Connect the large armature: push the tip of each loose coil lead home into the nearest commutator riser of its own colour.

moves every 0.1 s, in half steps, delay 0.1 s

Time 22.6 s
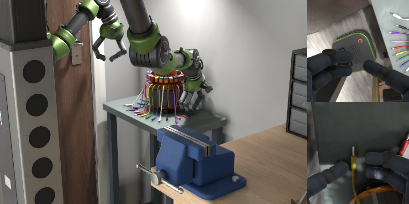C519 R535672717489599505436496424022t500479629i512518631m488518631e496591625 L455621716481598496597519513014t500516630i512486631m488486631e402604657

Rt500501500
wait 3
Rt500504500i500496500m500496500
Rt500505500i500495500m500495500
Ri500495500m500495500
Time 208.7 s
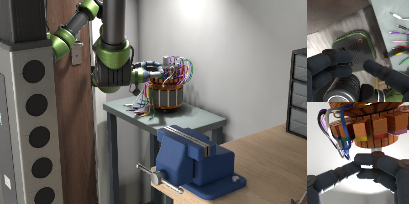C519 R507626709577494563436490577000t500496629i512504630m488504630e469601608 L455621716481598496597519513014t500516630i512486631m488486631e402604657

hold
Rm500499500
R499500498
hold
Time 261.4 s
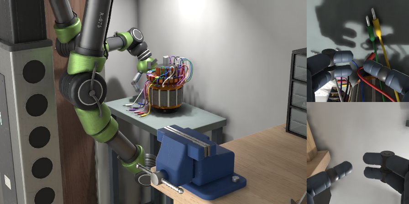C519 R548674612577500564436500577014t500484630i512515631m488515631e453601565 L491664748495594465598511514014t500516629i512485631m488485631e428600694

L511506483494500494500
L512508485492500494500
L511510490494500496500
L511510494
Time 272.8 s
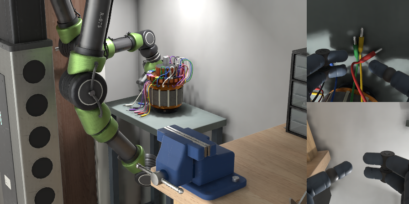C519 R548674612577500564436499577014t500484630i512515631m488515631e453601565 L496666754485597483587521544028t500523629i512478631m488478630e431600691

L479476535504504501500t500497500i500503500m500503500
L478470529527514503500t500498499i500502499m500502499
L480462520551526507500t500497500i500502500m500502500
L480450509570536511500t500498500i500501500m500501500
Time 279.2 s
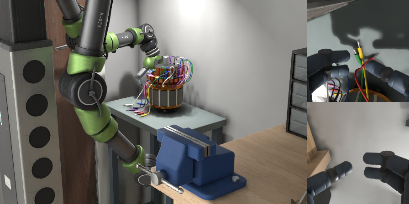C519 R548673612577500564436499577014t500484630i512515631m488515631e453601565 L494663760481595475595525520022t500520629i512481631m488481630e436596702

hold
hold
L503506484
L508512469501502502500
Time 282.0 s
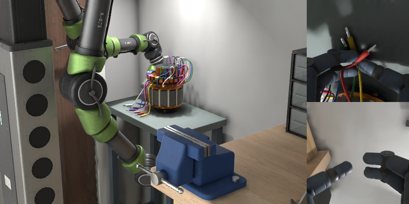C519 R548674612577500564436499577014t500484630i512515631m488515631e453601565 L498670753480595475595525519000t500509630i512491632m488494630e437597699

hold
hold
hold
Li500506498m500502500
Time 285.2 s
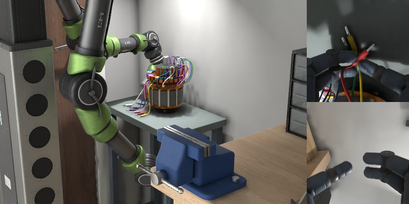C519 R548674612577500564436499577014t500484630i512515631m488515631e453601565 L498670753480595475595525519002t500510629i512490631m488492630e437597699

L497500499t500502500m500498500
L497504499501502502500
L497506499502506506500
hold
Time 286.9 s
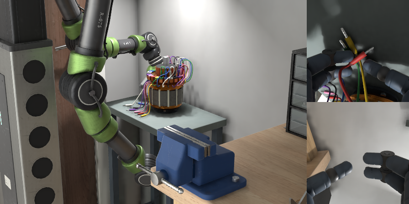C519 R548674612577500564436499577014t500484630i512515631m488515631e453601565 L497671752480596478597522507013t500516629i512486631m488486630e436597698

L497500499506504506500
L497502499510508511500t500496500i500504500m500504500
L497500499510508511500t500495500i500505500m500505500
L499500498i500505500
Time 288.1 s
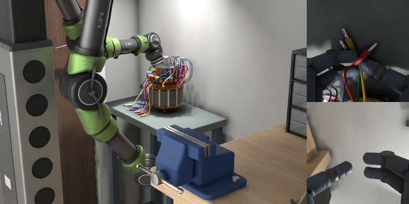C519 R548674612577500564436499577014t500484630i512515631m488515631e453601565 L497671752474595484596527505002t500512630i512490630m488496631e437597698

Li500503499
Li500503499
hold
hold
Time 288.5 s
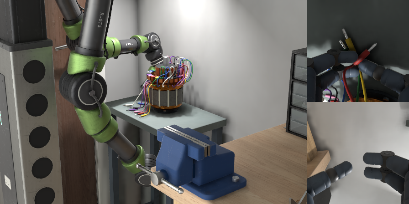C519 R548674612577500564436499577014t500484630i512515631m488515631e453601565 L497671752474595484596527505000t500509629i512491630m488496630e437597698

L497490499t500497498m500502499
L497480499500498500500
L497462499500486494500
L497448497499472490500
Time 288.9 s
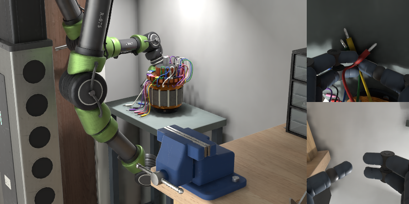C519 R548674612577500564436499577014t500484630i512515631m488515631e453601565 L496670752474595484596527505000t500509629i512491631m488496630e437597697

L495436498498462484500
L495432498498458484500
L495432498496458482500
L497434497496458482500
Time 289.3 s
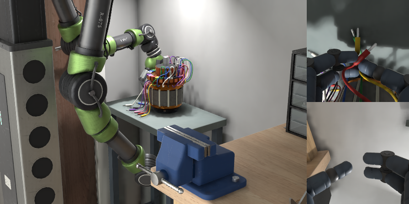C519 R548674612577500564436499577014t500484630i512515631m488515631e453601565 L496662752484597480596520520000t500509629i512491631m488497630e432600694

L498434494496458482500
L498436494496458482500
L498438494493458481500
L500440494491458482500
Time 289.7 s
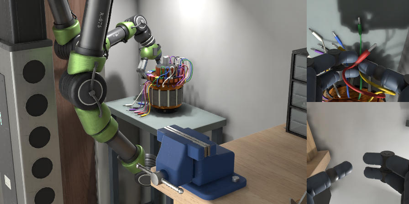C519 R548674612577500564436500577014t500484630i512515631m488515631e453601565 L496649752502597475588510546000t500509629i512491631m488497630e427602689

L502444493490458482500
L504448492486458484500
L506454492484460484500
L507462491482464485500
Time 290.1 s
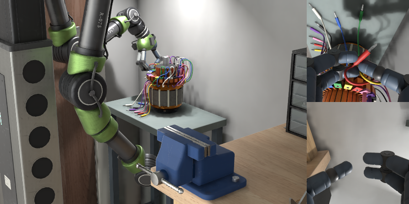C519 R548673612577500564436500577014t500484630i512515631m488515631e453601565 L497640751517595473576505565000t500509629i512491631m488497630e424603686

L506474494486476490500
L503486497492488494500
hold
hold
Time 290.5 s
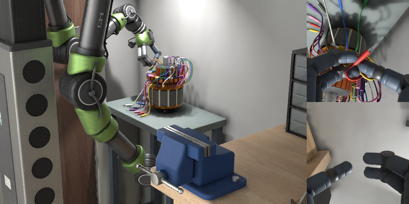C519 R548674612577500564436500577014t500484630i512515631m488515631e453602565 L499634750530590468562507578000t500509629i512491631m488497630e422603685

hold
hold
L494510502508512506500
L494524506514526510500
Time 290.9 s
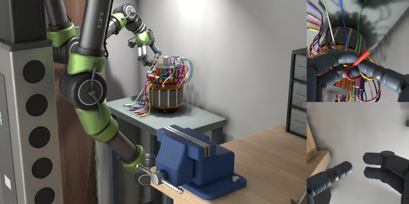C519 R548674612577500564436500577014t500484630i512515631m488515631e453601565 L499634750530590468562507578000t500509629i512491631m488497630e423603685

L493538511518536515500
L496544512516540516500
L497550510514540516500
L501554508512542517500
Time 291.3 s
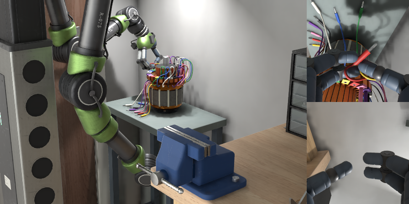C519 R548674612577500564436499577014t500484630i512515631m488515631e453601565 L497640751518594471575506566000t500509629i512491631m488497630e424603687

L503556508510542518500
L503560508507542519500
L505560507504542518500
L504564505504542518500
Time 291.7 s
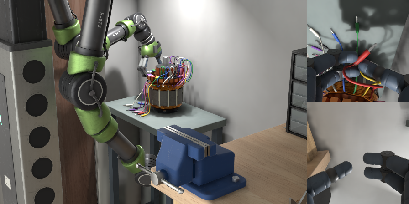C519 R548673612577500564436499577014t500484630i512515631m488515631e453601565 L497650753501597475588511546000t500509629i512491631m488497630e428601691

L504564505504542518500
L504560505503540516500
L503540503503528509500
L503520501
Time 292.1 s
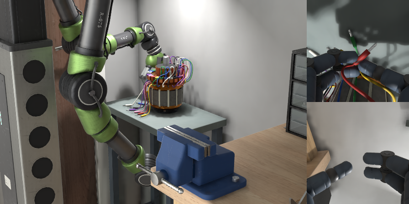C519 R548674612577500564436500577014t500484630i512515631m488515631e453601565 L498660754487597478595519526000t500509629i512491631m488497630e434598696

L500504500503504501500
hold
L499498498500500500500
L499498498
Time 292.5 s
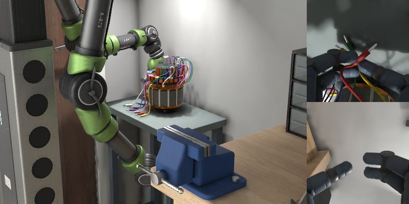C519 R548673612577500564436499577014t500484630i512515631m488515631e453601565 L498664755481596481596522517000t500509629i512491631m488497630e436597697

hold
hold
hold
hold
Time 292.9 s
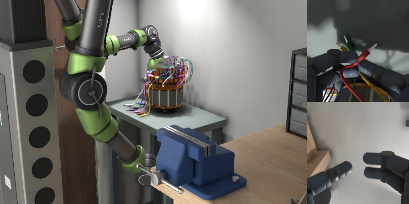C519 R548674612577500564436499577014t500484630i512515631m488515631e453601565 L498664755482596480596522517000t500509629i512491631m488497630e436597697

hold
hold
L491504493491500505500
L483508487484500510500
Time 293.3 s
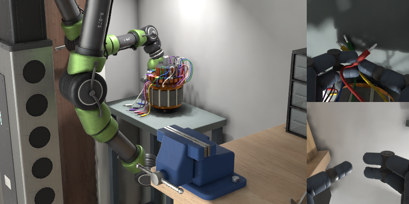C519 R548674612577500564436500577014t500484630i512515631m488515631e453601565 L498664755482596480596522517000t500509629i512491631m488497630e436597697

L479516484479500514500
L481520488479500514500
L488520491
L494518496
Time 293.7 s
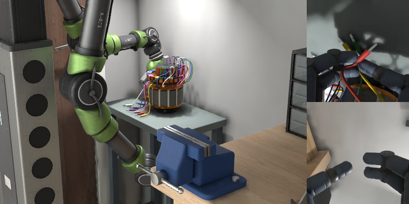C519 R548674612577500564436500577014t500484630i512515631m488515631e453601565 L495666752475592471594530514000t500509629i512491631m488497630e438596701

L497514497
L499510498
hold
L499502498
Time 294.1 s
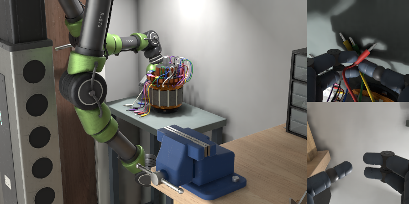C519 R548674612577500564436499577014t500484630i512515631m488515631e453601565 L495669752474591468594532513000t500509629i512491631m488497630e439595702

hold
hold
hold
Lm500501499
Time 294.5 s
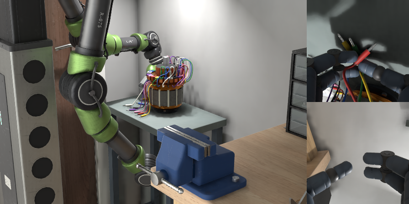C519 R548674612577500564436500577014t500484630i512515631m488515631e453601565 L495670752474591468594532513000t500509629i512491631m488497630e439595702

Lt500500499i500500499m500497500
Lt500503500i500498499m500493500
Lt500504501i500497500m500492501
Li500497500m500493500
Lt500502501m500496500
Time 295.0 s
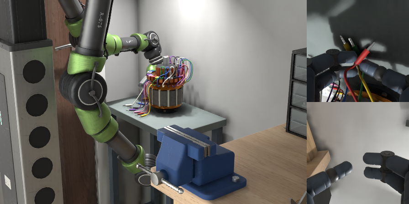C519 R548674612577500564436499577014t500484630i512515631m488515631e453601565 L495670752474591468594532513002t500511628i512490630m488493630e439595702

Li500499500
hold
hold
hold
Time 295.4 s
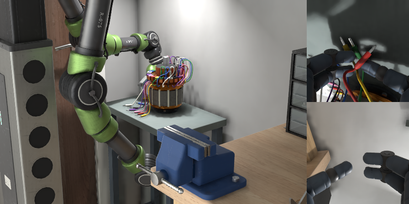C519 R548674612577500564436500577014t500484630i512515631m488515631e453601565 L495670752474591468594532513009t500513630i512488630m488488630e439595702

hold
hold
hold
hold
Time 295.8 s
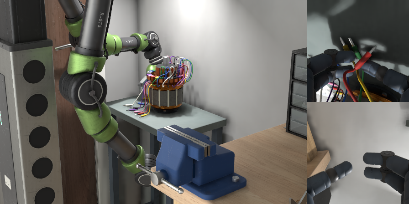C519 R548674612577500564436500577014t500484630i512515631m488515631e453601565 L495670752474591468594532513009t500513630i512488630m488488630e439595702

L503492503501492504500
L507488508504484505500
L507488508504484505500
hold
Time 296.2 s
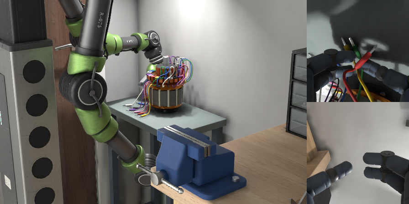C519 R548674612577500564436500577014t500484630i512515631m488515631e453601565 L495669753473591468593533517009t500513630i512488630m488488630e439594703

L500496500
hold
L499498498
hold
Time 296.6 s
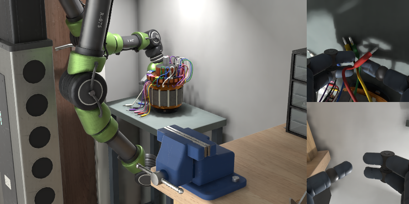C519 R548674612577500564436500577014t500484630i512515631m488515631e453601565 L496668753474591468592534521009t500513630i512488630m488488630e440594703

L501498497t500503500i500497500m500497500
L503498497
L502498495
hold
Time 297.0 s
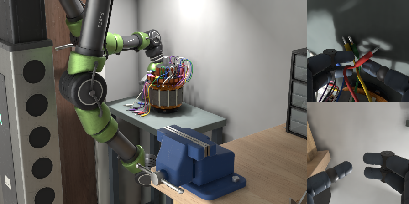C519 R548674612577500564436500577014t500484630i512515631m488515631e453601565 L496668753474591468592534521013t500515630i512486630m488486630e440594703

hold
hold
hold
hold
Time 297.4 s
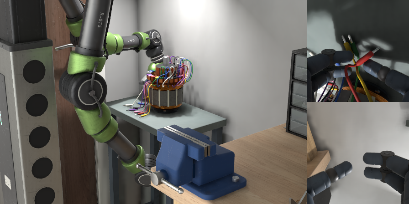C519 R548674612577500564436499577014t500484630i512515631m488515631e453601565 L496668753474591468592534521014t500516630i512485630m488485630e440594702

L502500499500508500500
L503500501501514497500
L503498503501520496500
L503498503501522496500
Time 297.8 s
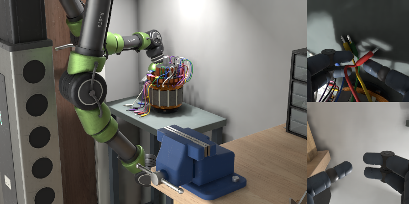C519 R548674612577500564436500577014t500484630i512515631m488515631e453601565 L497668753473591469592534518014t500516630i512485630m488485630e440594703

L503498503499522496500t500497499i500502500m500501500
L503500503499520496500t500498500m500502500
L501500502499514498500t500498499
Lt500500501
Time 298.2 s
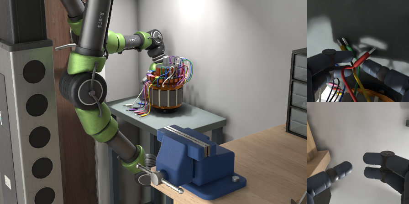C519 R548674612577500564436499577014t500484630i512515631m488515631e453601565 L497668754471592472595532506012t500514629i512486630m488485630e442593704

hold
Lt500498500i500502500m500502500
Lt500498499
hold
